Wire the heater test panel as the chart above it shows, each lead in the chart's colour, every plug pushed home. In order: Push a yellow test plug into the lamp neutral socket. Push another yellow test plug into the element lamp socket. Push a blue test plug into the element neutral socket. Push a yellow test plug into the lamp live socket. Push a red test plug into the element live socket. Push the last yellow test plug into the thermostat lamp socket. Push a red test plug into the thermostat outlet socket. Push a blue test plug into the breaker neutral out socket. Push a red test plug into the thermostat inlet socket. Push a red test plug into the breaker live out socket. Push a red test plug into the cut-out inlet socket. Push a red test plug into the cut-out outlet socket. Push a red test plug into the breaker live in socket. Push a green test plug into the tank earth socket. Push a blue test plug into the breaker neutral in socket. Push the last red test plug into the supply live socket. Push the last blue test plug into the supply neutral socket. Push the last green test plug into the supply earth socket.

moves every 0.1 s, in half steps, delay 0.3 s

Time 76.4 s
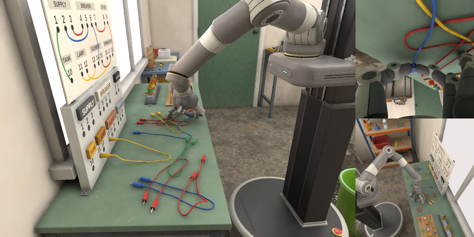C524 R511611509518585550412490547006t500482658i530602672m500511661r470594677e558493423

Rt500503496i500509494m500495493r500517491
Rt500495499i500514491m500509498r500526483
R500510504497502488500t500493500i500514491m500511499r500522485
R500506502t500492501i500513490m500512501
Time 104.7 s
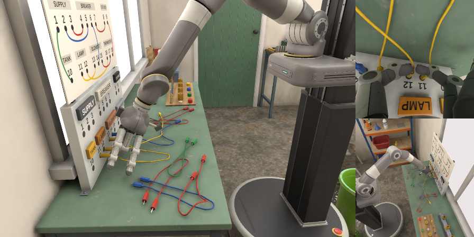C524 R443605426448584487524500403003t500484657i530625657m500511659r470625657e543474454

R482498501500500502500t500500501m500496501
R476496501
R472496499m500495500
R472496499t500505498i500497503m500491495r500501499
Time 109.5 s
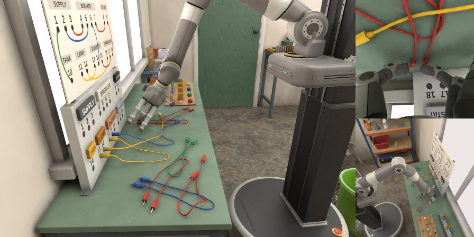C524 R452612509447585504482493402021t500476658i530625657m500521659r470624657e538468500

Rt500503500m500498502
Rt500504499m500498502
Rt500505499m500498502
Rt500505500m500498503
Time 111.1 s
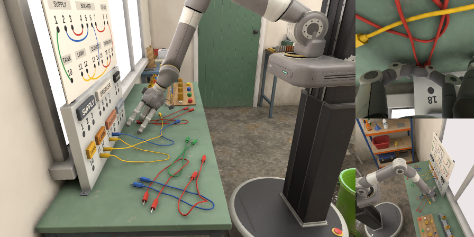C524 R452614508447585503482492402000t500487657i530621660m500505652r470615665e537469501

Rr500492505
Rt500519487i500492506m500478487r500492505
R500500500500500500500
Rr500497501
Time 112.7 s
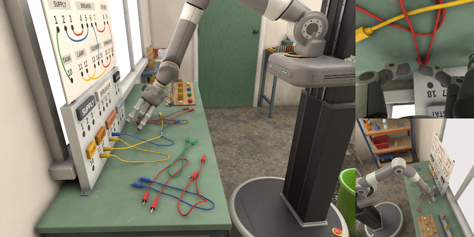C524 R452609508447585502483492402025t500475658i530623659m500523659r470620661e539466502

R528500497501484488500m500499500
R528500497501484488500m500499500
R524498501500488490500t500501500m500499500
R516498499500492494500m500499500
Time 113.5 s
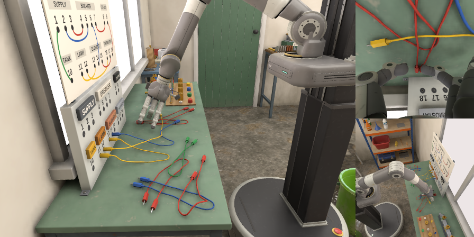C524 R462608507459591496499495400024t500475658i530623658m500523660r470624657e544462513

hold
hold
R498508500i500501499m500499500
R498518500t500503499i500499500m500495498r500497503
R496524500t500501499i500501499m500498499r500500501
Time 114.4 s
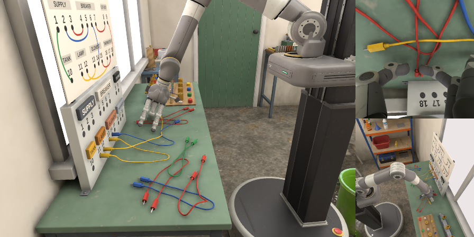C524 R461613507459591495499495400018t500478657i530620661m500519659r470623658e541466514

R500508500i500503497r500505496
Rt500504501i500502498m500495500
hold
Rm500495500
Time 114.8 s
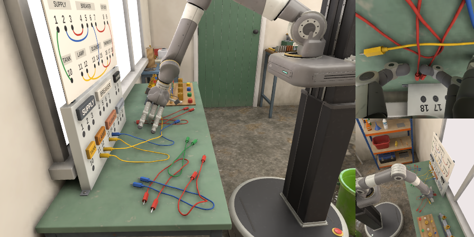C524 R461614508459591495500494400019t500478657i530623659m500521660r470620662e541467515

Rt500503501i500501499m500495500
Rm500495500
Rt500503501m500494500
Rt500503501m500494500
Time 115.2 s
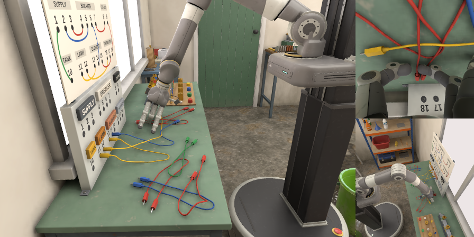C524 R461614508459591495499494400010t500482657i530624658m500515660r470623659e541467515

Rt500503501m500494500
Rt500504500m500494499
Rm500494499
Rt500504500
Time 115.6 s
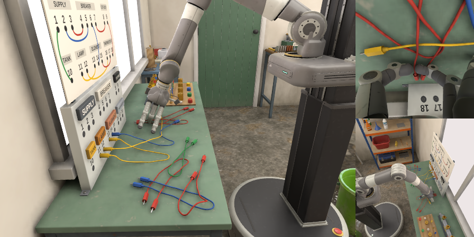C524 R461614508459591495499494400001t500485657i530624658m500509661r470623659e541467515

Rt500501500m500499499
Rt500502499i500500499m500495497r500501499
Rt500505497i500497503m500490494r500497502
Rt500507496i500492506m500487492r500493506
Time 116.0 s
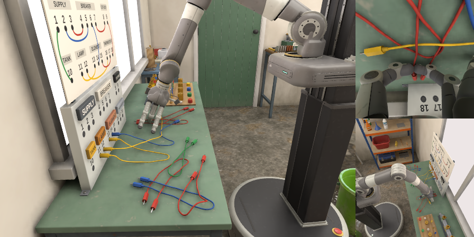C524 R461614508459591495500494400000t500486658i530623658m500507661r470623659e541467515

Ri500490508r500491507
Ri500491507r500493505
Ri500492506r500494504
Rr500494504
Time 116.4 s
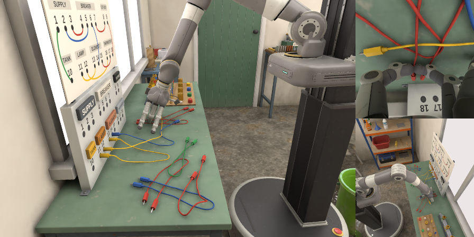C524 R461614507459591494500494400000t500486657i530622659m500506660r470615665e541467515

Rr500494504
R500504502r500494504
R500500504r500496502
R500496508
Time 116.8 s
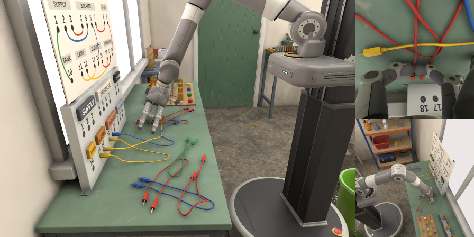C524 R461614507459591494500493400000t500486657i530622659m500506660r470607670e541467516

R501490512i500492506
R503488518i500492506r500497501
R503492526i500492506r500496502
R503500528t500505498i500492505m500489494r500495502
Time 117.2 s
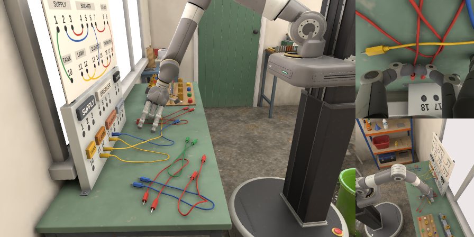C524 R461613509459591495499494400000t500486657i530617663m500506660r470603673e542466516

R503506526t500503499i500492505m500493496r500495502
R503510520i500492505
R501514512t500504498m500492495r500497501
R502514508t500503498i500494504m500494495r500501499
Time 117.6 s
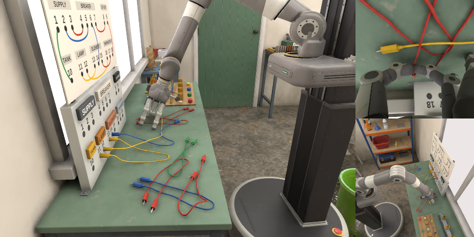C524 R462612514459591495499494400000t500486658i530613666m500506661r470598675e543466521

Rt500498499i500500501m500502497r500513493
Rt500492500i500507495m500512499r500525485
Rt500490501m500514500r500521487
Ri500509492m500513501r500515489
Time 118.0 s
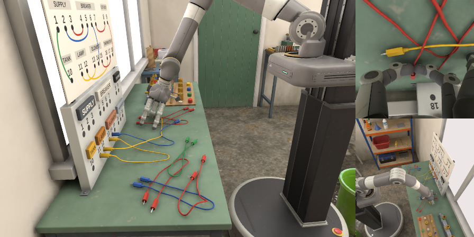C524 R462614516459591494499492400000t500486657i530616664m500507660r470598674e544468524

Ri500508492r500509493
Rt500496501i500507493m500503500
Ri500500499
Ri500500499
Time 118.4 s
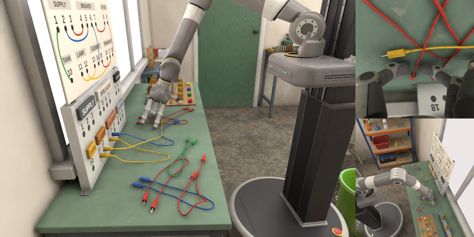C524 R462614516459591494499494400018t500479657i530624658m500520660r470620661e543468523

Rt500497502
Ri500501499
hold
Ri500502498
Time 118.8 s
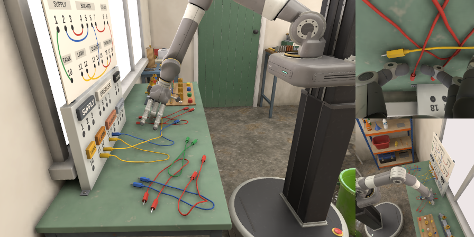C524 R462614516459591495500495400022t500476658i530623658m500522660r470625657e543467521

R498500502
R498494502i500503497
R498480500500500502500
R494462500500500506500t500501500i500503497
R490452500500502510500t500501499i500502498
R486450499499502512500
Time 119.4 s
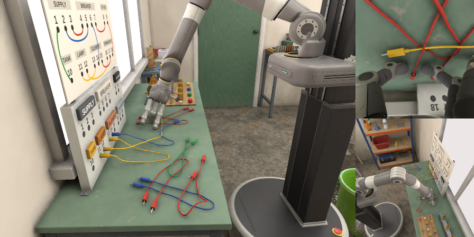C524 R462613516459591495499495400024t500475659i530623659m500522660r470625657e544466522

R482460499499502514500t500501499
R484476499499502514500i500504496
R486492499500502510500
R492508502
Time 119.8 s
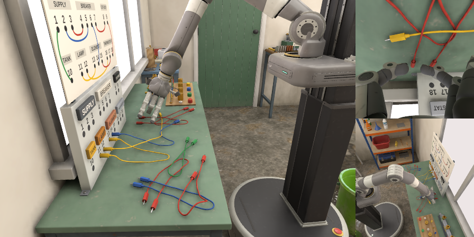C524 R459603516452588496499494400023t500475658i530622660m500522660r470625657e547460520

R496514502
hold
hold
hold
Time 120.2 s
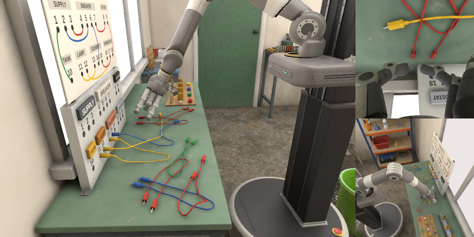C524 R457602516447585496498494400023t500476658i530622660m500522660r470625657e546461519

R492518500500502500500
R484538499500504500500
R484548499500504500500
R486546501502504502500
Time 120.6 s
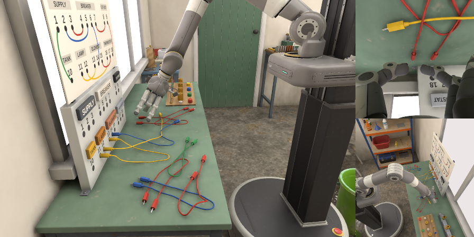C524 R456604516447585496497494400023t500476658i530622660m500522660r470625657e545462519

R490536500
R492524500
R496514502i500504496
Rt500504500i500500499m500496500
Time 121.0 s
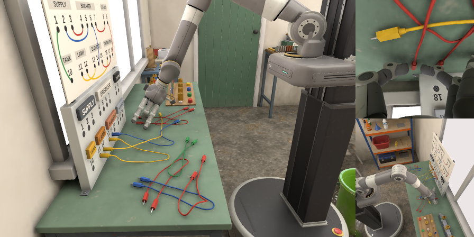C524 R452613516447584498495494400023t500476658i530623658m500522660r470625657e540470516

Rt500504501m500495500
Rm500495500
Rt500503501m500495500
Rt500503501m500495500
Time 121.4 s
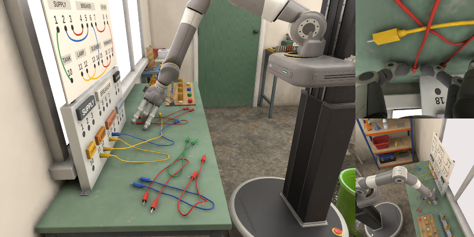C524 R452614516447584497495493400019t500478657i530625656m500520660r470625657e540471518

Rm500495500
Rt500503500m500495500
Rt500504500m500495500
Rt500499500m500499499
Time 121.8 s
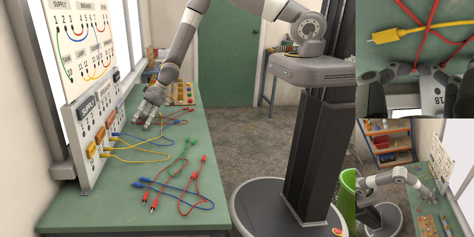C524 R452614516447584497495493400009t500481658i530624657m500514660r470625657e540471518

Rt500502498i500499501m500495496r500498501
Rt500504498i500497503m500493496r500497503
R500508500i500496503r500496503
Rt500505498i500495504m500492496r500494505
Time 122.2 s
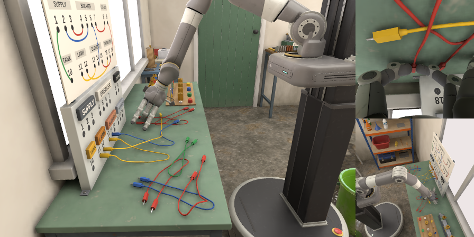C524 R452614516447584496496493400007t500482658i530624657m500512660r470624658e540471518

Rt500505498m500491496
Rt500506497i500495504m500490495r500494504
hold
R500502502t500507497i500495504m500489494r500496503
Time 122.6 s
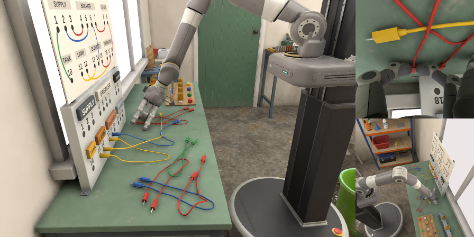C524 R452614516447584496496492400006t500482658i530623658m500512660r470618662e540471519

R500494502
R500478500t500508496i500496504m500487493r500498502
R502462492
R505448472t500509495i500501499m500486492r500497502
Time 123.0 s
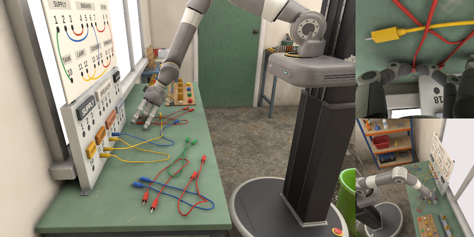C524 R452613516447584496495492400006t500482658i530619662m500512660r470614666e540470519

R510440452502500498500t500510495i500500499m500485491r500496502
R511442426502498498500i500498502m500484491r500494504
R512446406502496498500t500511494i500497502m500484490r500492505
R511452394502494498500m500483490r500492505
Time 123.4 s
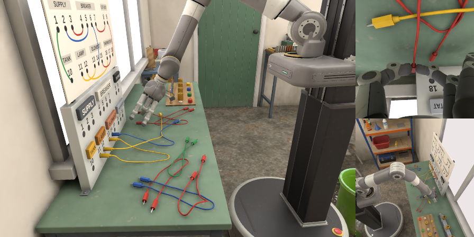C524 R453603510447585497495494400006t500482658i530613666m500512661r470610668e544461511

R507454388i500498501
R505458386502496498500t500510494i500496503m500484490r500495502
R503464390502494498500i500494503r500496502
R498482408i500495503r500496502
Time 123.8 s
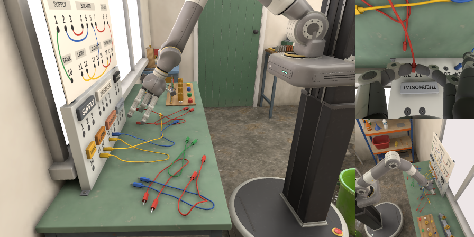C524 R455591488448585497498495400006t500482658i530610669m500512661r470602673e548452492

R493506428500498500500i500498501r500496502
R484536453500498500500i500496502
R477554475
R470560491t500511494m500483490
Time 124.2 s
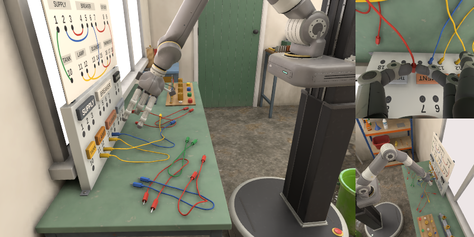C524 R454587467448585496501496400006t500482658i530605672m500512661r470597675e551451477

R468556499t500513492i500496502m500480487r500499500
R470542501t500515491m500477485
R472526501t500516490i500497501m500476483
R480510501t500515491i500498501m500477485
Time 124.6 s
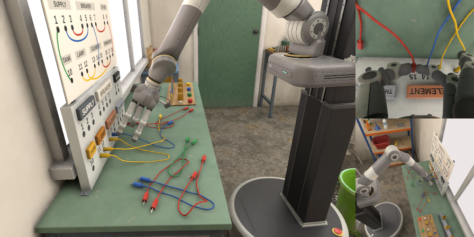C524 R448600464449586496502496400006t500482658i530601674m500512661r470595676e543462473

R488504501t500512493i500496501m500482489r500498501
Rt500510494i500496501m500484491
Rr500499500
R500500500t500511494
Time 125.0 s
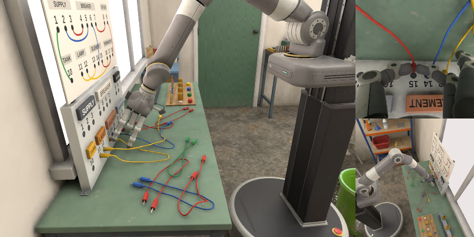C524 R444604464448586496502496400006t500482659i530598675m500512661r470595676e540466474

hold
hold
hold
R498498500500496500500
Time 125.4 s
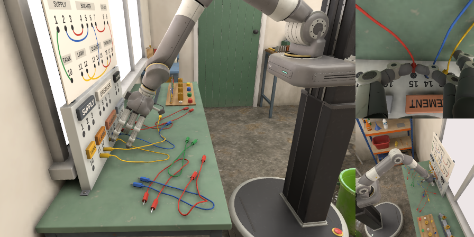C524 R443604464448585495502496400006t500482659i530594676m500512661r470593676e540467474

R494494502498492500500
R492492502498492500500
R490494502498494502500t500512493i500501500m500481488r500501500
R490498498t500511494m500483490
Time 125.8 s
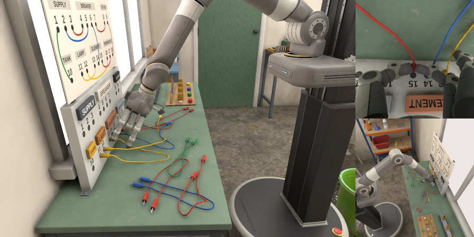C524 R443603464448585494505495400006t500483659i530594676m500512661r470593676e539467477

R492500500
R492500502
R492500500
R492500500
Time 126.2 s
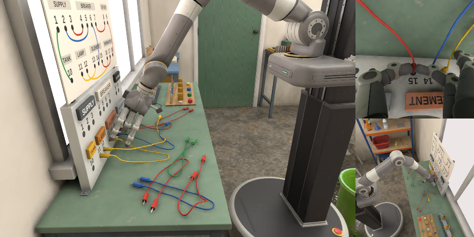C524 R441603464448585492508495400006t500483659i530595676m500512661r470595676e538467480

R492498500
R490498500
R488498497t500513492m500479487
R486496497500500500500t500515491m500477485
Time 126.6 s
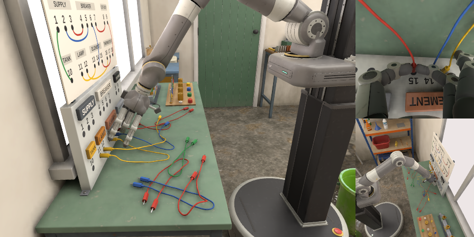C524 R439603464448585492507495400006t500483659i530595676m500512661r470595676e538468481

R484496497t500517489m500474482
R482496497t500519488m500471479
Rt500521486m500469476
R484496495m500468476
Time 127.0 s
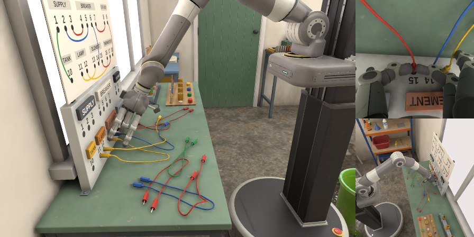C524 R438603464449585491509495401006t500483659i530595676m500512661r470595676e537469482

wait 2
R492498498500502500500i500501500m500469477r500501500
R498500500500500500500t500514491i500510495m500479485r500506497
R500500500t500503496i500520489m500496494r500519489
R502500500500500500500t500497499i500521487m500506499r500522487
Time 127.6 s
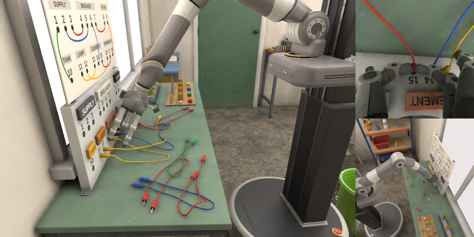C524 R438603464449585491510495401005t500483659i530595676m500512661r470595676e537469483

R512502499502494502500i500518488m500507499r500520487
R524506497502486502500t500496499i500513490m500508500r500515489
R524510497502482504500t500498500m500504500
R518512499500484504500m500501500
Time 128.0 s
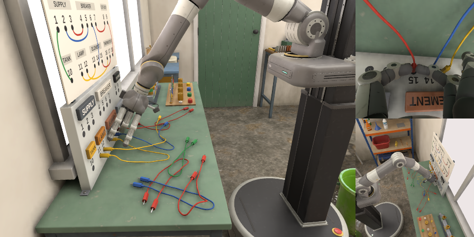C524 R439603464449585490512495401008t500482658i530614666m500513659r470613666e537468484

R510508496500490502500
Rm500499500
hold
Rt500505500m500496500
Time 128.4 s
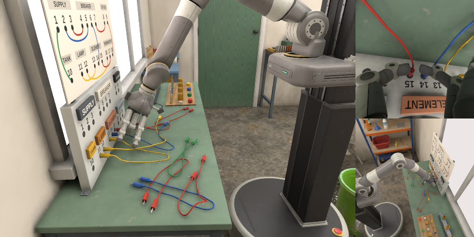C524 R443605463448584485523497403016t500479658i530624658m500519660r470625657e537468488

Rm500495500
hold
Rt500501499m500497499
Rt500507496i500498502m500489494r500497503
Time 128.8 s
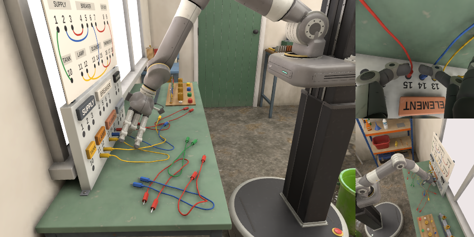C524 R443605463448584485524497403013t500481658i530623658m500517660r470625657e537468488

Rt500501499i500501499m500497499r500499500
Rt500506497i500498501m500491496r500497503
Rt500499502i500502498m500504503r500502498
Ri500504496m500505504
